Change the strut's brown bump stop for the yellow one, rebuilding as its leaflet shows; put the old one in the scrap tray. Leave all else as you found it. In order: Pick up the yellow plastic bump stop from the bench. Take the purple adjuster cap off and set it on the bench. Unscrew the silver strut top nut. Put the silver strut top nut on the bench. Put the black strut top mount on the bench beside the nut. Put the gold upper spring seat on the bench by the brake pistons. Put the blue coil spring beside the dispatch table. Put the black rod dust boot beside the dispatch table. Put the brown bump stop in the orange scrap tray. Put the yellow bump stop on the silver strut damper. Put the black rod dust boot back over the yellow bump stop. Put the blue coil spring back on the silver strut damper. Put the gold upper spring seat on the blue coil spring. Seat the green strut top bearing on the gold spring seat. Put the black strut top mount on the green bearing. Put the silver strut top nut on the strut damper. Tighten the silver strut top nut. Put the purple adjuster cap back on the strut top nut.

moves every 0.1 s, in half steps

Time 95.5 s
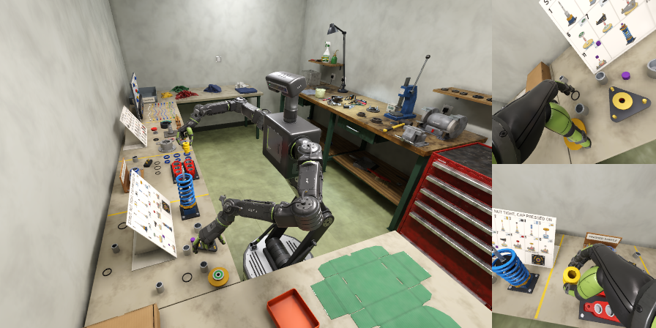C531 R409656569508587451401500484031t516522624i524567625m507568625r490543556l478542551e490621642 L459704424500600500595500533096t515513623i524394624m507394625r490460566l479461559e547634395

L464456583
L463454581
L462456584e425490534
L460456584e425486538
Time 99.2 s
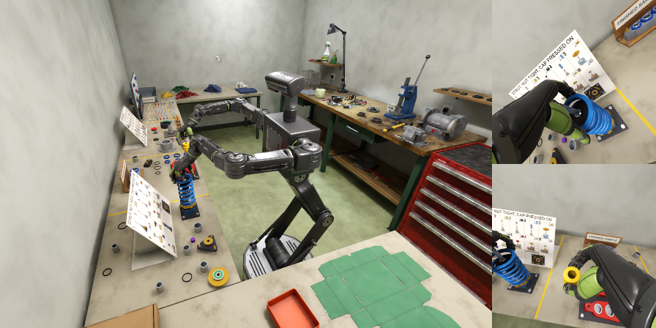C531 R409657569508587451401500484031t516522624i524567625m507568625r490543556l478542551e491621643 L418676507500600500595500533081t515506625i524410625m507410625r490460566l479461559e490625454

Lt502454499i498523498m499522496r500500497
Lt501456499i499523498r500500497l501500497
Li498524498m500522496r500500497
Lr500500497l501499498
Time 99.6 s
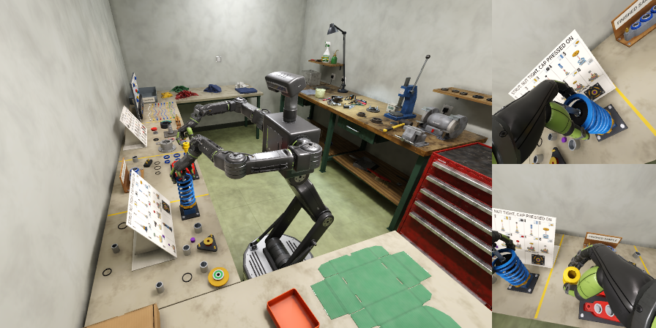C531 R409657569508587451401500484031t516522624i524567625m507568625r490543556l478542551e491621643 L418676507500600500595500533076t515501626i524411625m506410625r490460562l479461556e490625454

Li498524498r500500497l500500498
hold
Lr500499497l500500498
L503480497
L504456499
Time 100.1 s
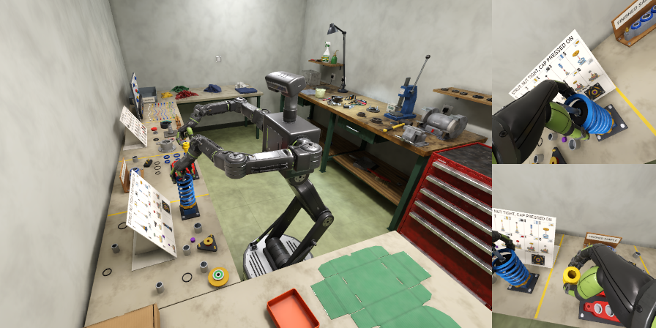C531 R409657569508587451401500484031t516522624i524567625m507568625r490543556l478542551e491621643 L418675507501600500594500533076t515502626i524411625m506410625r490459558l479460553e490625454

L502428499501500502500t500459498m500522496r499499499l500499499
L504404499
L506398500e502448510
L506400500r500499499l500499499e504446511
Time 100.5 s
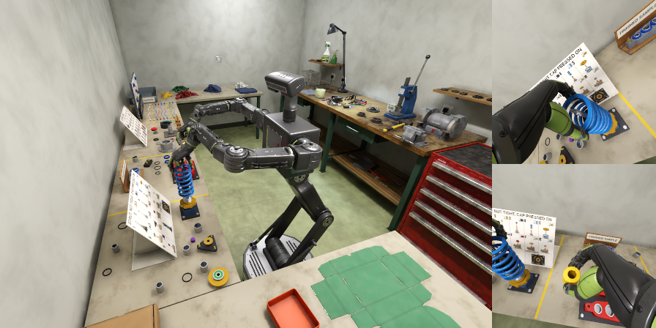C531 R409657569508587451401500484031t516522624i524567625m507568625r490543556l478542551e491621643 L418658507500600500594500533076t514502626i524411625m506411625r490459557l478459552e490616454

L504404499e507436517
L502404499e510432520
L504406499e509444522
L506406498e512440525
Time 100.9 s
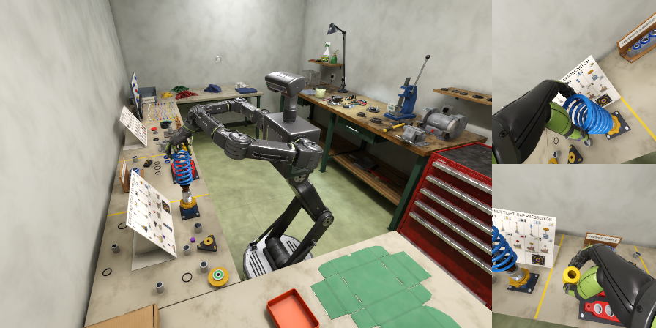C531 R409657569508587451401500484031t516522624i524567625m507568625r490543556l478542551e491621643 L418639507500600500594500533076t514502626i524411625m506411625r490458556l478459551e492603457

L506406498t503459499r500499499e515440528
L504406499e515450533
L504408500e517450538
L506410498e519450542
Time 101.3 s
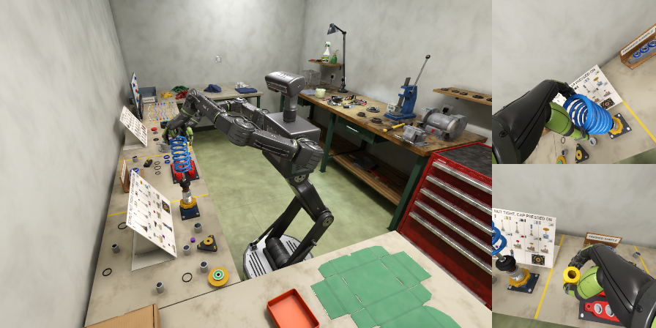C531 R409656569508587451401500484031t516522624i524567625m507568625r490543556l478542551e491621643 L418620507500600500594500533076t514502626i524412625m506411625r490457556l478459551e496590462

L506414498e518460545
L507426495e514472542
L510456477e509484505
L515492451e504498455
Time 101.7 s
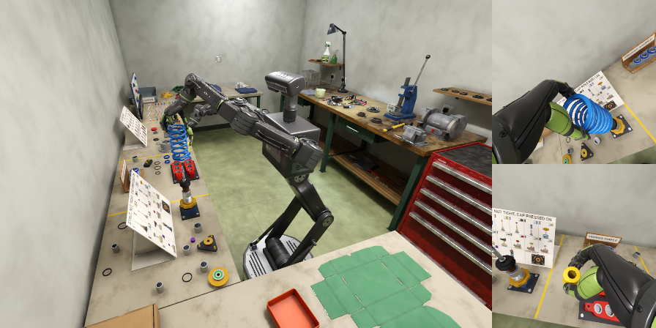C531 R409657569508587451401500484031t516522624i524567625m507568625r490543556l478542551e491621643 L418606506500600500595500533076t515502626i524412625m506411625r490457556l478459551e499584467

L520522425e504510417
L523536411e509518404
L524544409e516526404
L526544412
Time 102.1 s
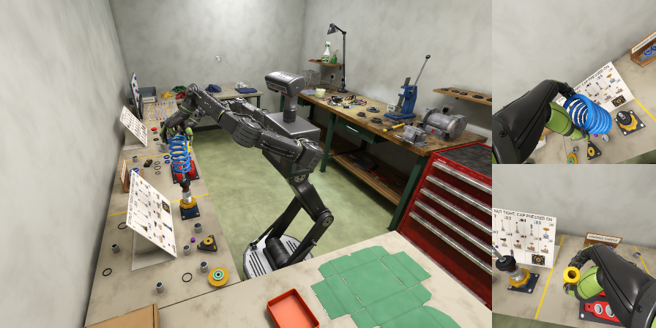C531 R409657568508587451401500484031t516522624i524567625m507568625r490543556l478542551e491621643 L422614487499600500594501533076t515502626i524412625m506411625r490457556l478459551e501587445

L526542414
L526542414
L525544411
L524544409
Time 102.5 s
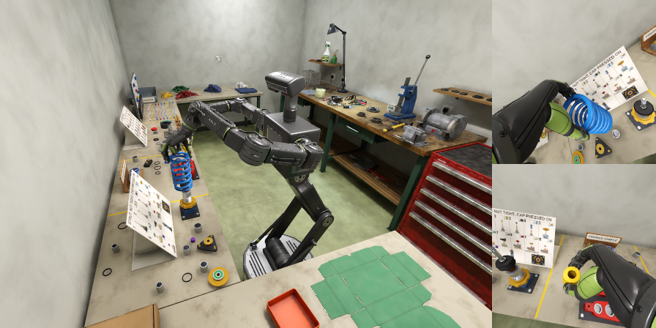C531 R409657569508587451401500484031t516522624i524567625m507568625r490543556l478542551e491621643 L428625469499600500594501533076t515502626i524412625m506411625r490457556l478459551e508595426

L524544409
L525542411
L526542412
L526542412e547532449
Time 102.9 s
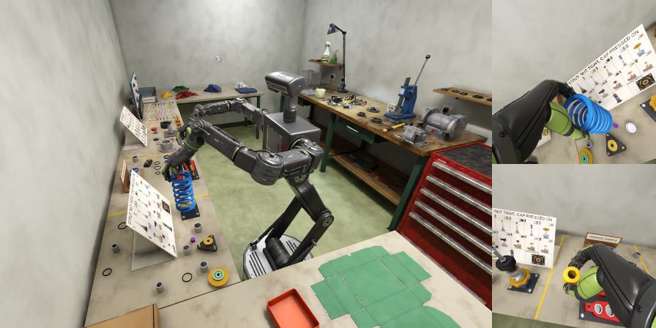C531 R409657569508587451401500484031t516522624i524567625m507568625r490543556l478542551e491621643 L432637449500600500594500533076t515502626i524412625m506411625r490457556l478459551e518604412

L526544412e550532452
L525544411e547528460
L524544413e548530464
L523544411e549534466
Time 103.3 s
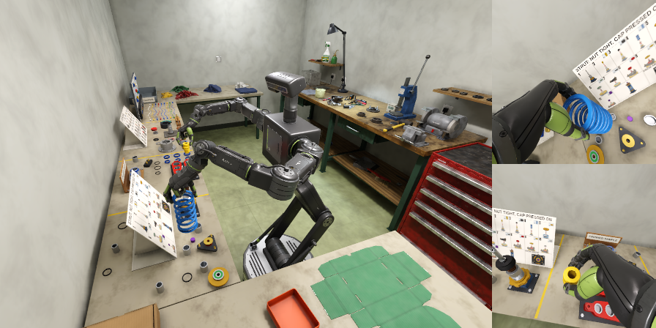C531 R409657569508587451401500484031t516522624i524567625m507568625r490543556l478542551e491621643 L437648429500600500594500533076t515502626i524412625m506411625r490457556l478459551e529611402

L525544411e547532471
L523542411500500500500e542526477
L526544412e544522481
L524542413e536524483
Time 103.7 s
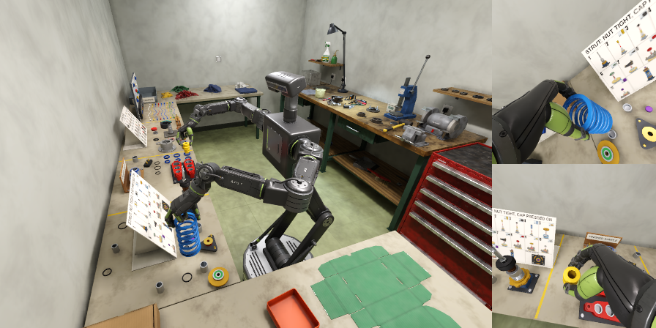C531 R409657569508587451401500484031t516522624i524567625m507568625r490543556l478542551e491621643 L442660409500600500594500533076t515502626i524412625m506411625r490457556l478459551e540617396

L524542413e533524487
L522540414e532518489
L526546412e527522492
L525542415e519518495
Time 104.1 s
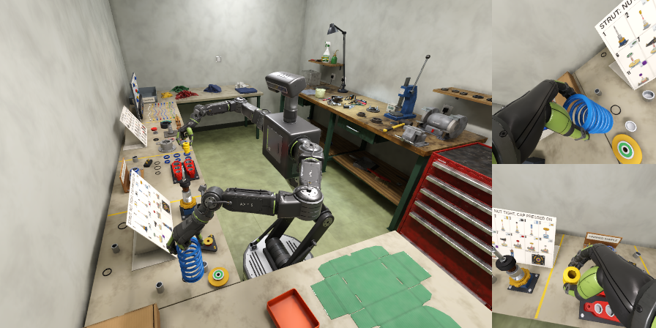C531 R409657569508587451401500484031t516522624i524567625m507568625r490543556l478542551e491621643 L447671390500600500594500533076t515502626i524412625m506411625r490457556l478459551e548623394

L522546418500500500500e512518497
L520552425e502520499
L517560444e498522501
L511566468
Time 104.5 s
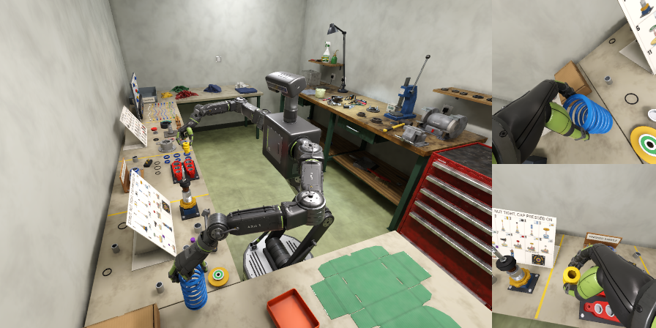C531 R409656568508587451401500484031t516522624i524567625m507568625r490543556l478542551e491621643 L452685373500600500594500533076t515502626i524412625m506411625r490457556l478459551e550627393

L506558487
L502538499
L501514504t501460499
L505504502
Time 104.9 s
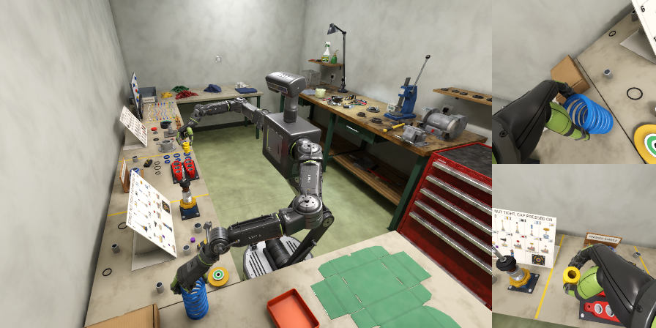C531 R410656569508587451401500484031t516522624i524567625m507568625r490543556l478542551e491621643 L452694371500600500594500533076t515502626i524412625m506411625r490457556l478459551e549631394

hold
hold
L502494499500500500500
hold
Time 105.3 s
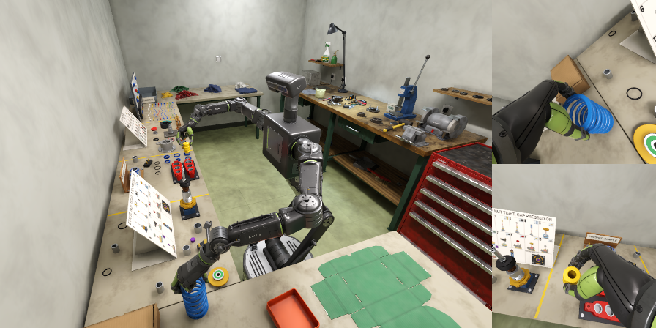C531 R409657569508587451401500484031t516522624i524567625m507568625r490543556l478542551e491621643 L452694372500600500594500533076t515502626i524412625m507411625r490457556l478459551e548631394

hold
hold
hold
L503492501
hold
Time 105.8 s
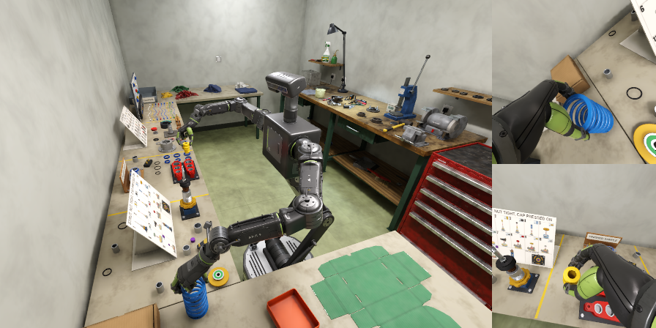C531 R409656569508587451401500484031t516522624i524567625m507568625r490543556l478542551e491621643 L452694371500600500594500533076t515502626i524412625m507411625r490457556l478459551e549631394

hold
hold
L503492501
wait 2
Rt501521494i498489497m500491497 Lt499460499m500521497
Lt499462499i498522498m500520497
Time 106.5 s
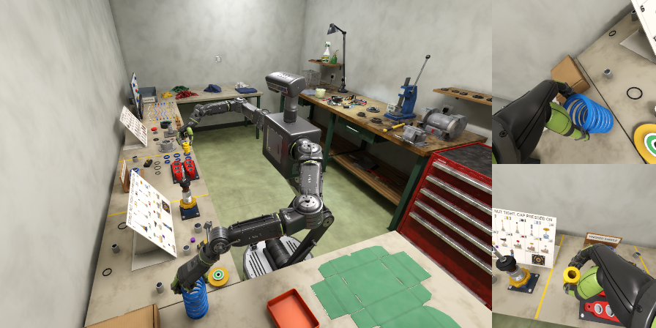C531 R409656569508587451401500484031t515522624i523567625m507568625r490543556l478542551e491621643 L452694371500600500594500533076t514502626i524412625m507411626r490457556l478459551e549631394

L501496502t500482502i499511500m500510499
Lt501500500i500499500m500500499
Lt502502500i500497500m500498500
L504496500t501503499i500496500m500496500
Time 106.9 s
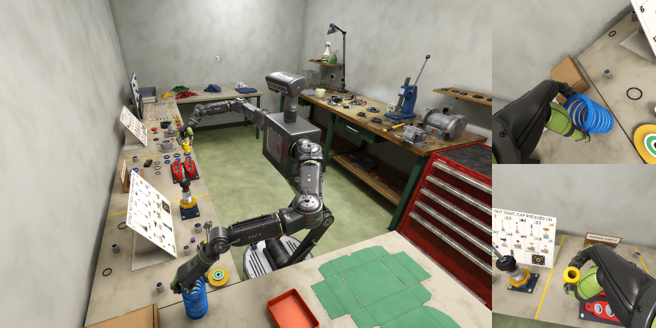C531 R409656569508587451401500484031t515522624i523567625m507568625r490543556l478542551e491621643 L452694372499600500594501533082t516505625i525409625m507409625r490457556l478459551e549631394

Lt500504499i499488500m500488500r500502502l500501501
L504500500t499506498i499488499m500488499r500501503l500501503
Lt499503499i499492499m500492499r500502507l501503504
Lt500499500i500499500m500498500l501501505
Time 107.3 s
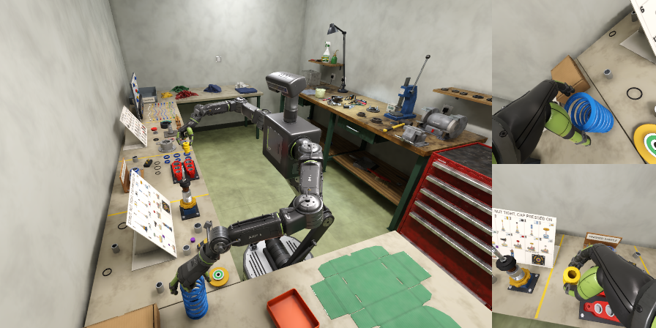C531 R410656569508587451401500484031t515522624i523567625m507568625r490543556l478542551e491621643 L452694371499600500594501533096t515510624i524396625m507397625r490459561l478461554e549631394

L503504501t500498501
L502508499i500502501r500500502l500500503
L504508499r500500502
Lr500500502l500500502
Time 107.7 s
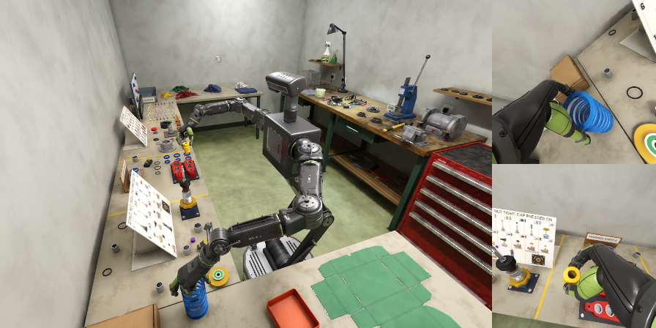C531 R409656569508587451401500484031t515522624i523567625m507568625r490543556l478542551e491621643 L452696371499600500594501533095t515508624i524398626m507397625r490460564l478461558e549632394

L502484499r500500502
L502458499
L500438511502500499500r500500501l501500501
L497430529504500500500
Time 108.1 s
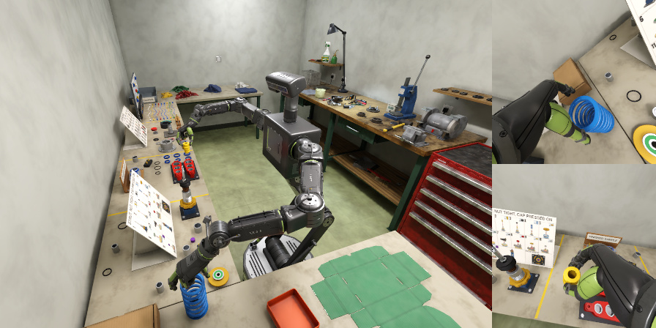C531 R409656569508587451401500484031t515522624i523567625m507568625r490543556l478542551e491621643 L452686373500600501594500533095t515508624i524398626m507398625r490460566l479461559e549629393

L490442556505500502500
L484466579508500503500
L479482594512500502500e486490503
L479488601512500504500
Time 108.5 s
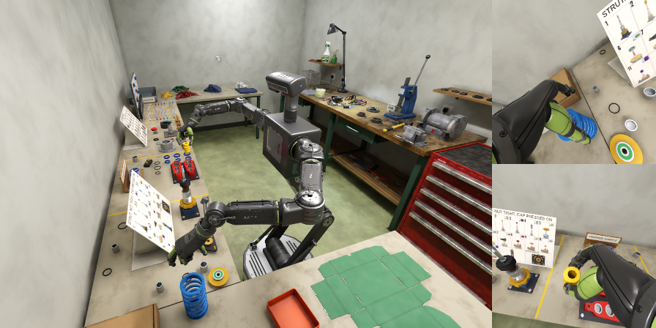C531 R409656569508587451401500484031t515522624i523567625m507568625r490543556l478542551e491621643 L447679391497600508594500533095t515508624i524398626m507398625r490460566l479461560e549626393

L478488601510500505500
L478488601512500504500
L479488601512500504500
L479488601512500504500e466496511
